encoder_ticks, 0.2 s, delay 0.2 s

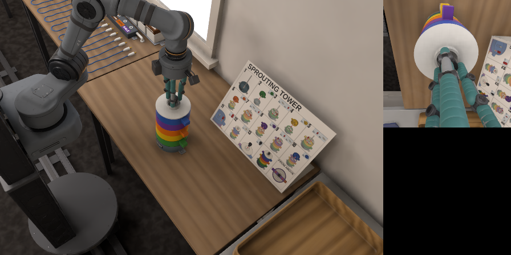R joints -23 73 20 85 -27 90 147, 438 -217 247, 0 0 -100, 69 72 0, 30. Torso joints 713. Base. Camera -23 -810 1092, 41 44 -80, 79 -61 8
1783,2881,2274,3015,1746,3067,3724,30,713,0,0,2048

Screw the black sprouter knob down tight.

1785,2879,2275,3014,1746,3068,3719,41,713,0,0,2048
